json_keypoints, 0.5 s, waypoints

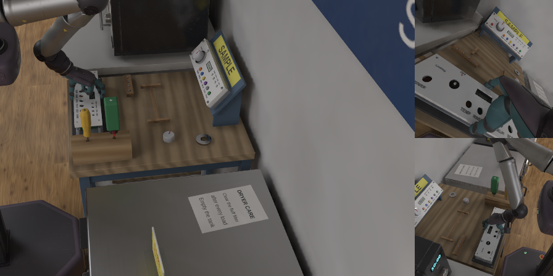R 350 85 64, 0 0 -100, 100 -6 0, 89, tips 15 -4 124, 23 101 126, 6 99 125, -10 42 56, -22 41 51. Base. Camera 297 -1507 1209, 24 72 -65, 96 -27 5
{"arm": {"points": [349.3, 85.4, 183.5, 295.2, 88.9, 63.4, 404.2, 81.8, 63.7], "thumb": [15.3, -4.4, 124.1], "index": [23.0, 101.1, 125.8], "middle": [6.2, 98.6, 125.1], "ring": [-9.9, 42.2, 56.1], "little": [-21.7, 41.2, 51.0]}, "base": [0.0, 0.0, 0.000]}

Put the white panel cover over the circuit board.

{"arm": {"points": [349.6, 81.6, 176.0, 302.9, 88.1, 55.9, 397.1, 82.0, 56.1], "thumb": [15.2, 4.8, 125.3], "index": [23.6, 98.4, 126.8], "middle": [6.3, 92.9, 125.1], "ring": [-10.0, 42.4, 56.0], "little": [-21.0, 40.4, 51.6]}, "base": [0.2, 0.2, 0.000]}
